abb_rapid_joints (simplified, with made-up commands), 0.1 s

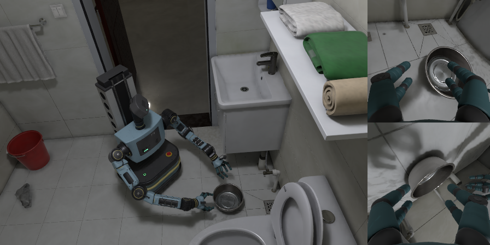R joints 49 11 -64 53 96 -39 -109, 586 69 136, 24 78 -58, -58 60 56, 70, tips 19 -43 131, 19 43 131, -19 42 131, -19 -43 131. L joints -2 26 -5 113 11 -61 131, 544 305 176, 74 6 -67, 30 -92 25, 70, tips 19 43 131, 19 -43 131, -19 -42 131, -19 43 131. Torso joints 26. Camera 1271 -659 1861, -55 47 -69, 72 69 -10
T_ROB_R: MoveAbsJ [49.3,11.1,-64.1,53.5,96.4,-39.4,-109.3], v10, fine, tool0;
T_ROB_R: g_MoveTo 69.7;
T_ROB_R: Set_thumb [18.6,-42.7,131.0];
T_ROB_R: Set_index [18.6,43.3,131.0];
T_ROB_R: Set_middle [-18.6,42.4,131.4];
T_ROB_R: Set_ring [-18.6,-42.8,130.9];
T_ROB_L: MoveAbsJ [-2.3,26.1,-5.0,112.8,10.8,-60.9,130.6], v10, fine, tool0;
T_ROB_L: g_MoveTo 70.0;
T_ROB_L: Set_thumb [18.9,43.3,131.4];
T_ROB_L: Set_index [18.6,-42.9,131.5];
T_ROB_L: Set_middle [-18.6,-42.4,131.3];
T_ROB_L: Set_ring [-18.6,42.8,130.8];
Set_torso [26.1];

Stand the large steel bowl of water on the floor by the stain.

T_ROB_R: MoveAbsJ [48.7,15.5,-63.2,58.3,96.6,-41.1,-108.2], v200, fine, tool0;
T_ROB_R: g_MoveTo 69.6;
T_ROB_R: Set_thumb [18.6,-42.8,131.0];
T_ROB_R: Set_index [18.6,43.8,131.2];
T_ROB_R: Set_middle [-18.6,42.7,131.4];
T_ROB_R: Set_ring [-18.6,-43.7,130.8];
T_ROB_L: MoveAbsJ [-2.3,26.1,-5.0,112.8,10.7,-61.0,130.6], v10, fine, tool0;
T_ROB_L: Set_index [18.6,-42.4,131.3];
T_ROB_L: Set_middle [-18.6,-42.8,131.2];
T_ROB_L: Set_ring [-18.6,43.6,131.3];
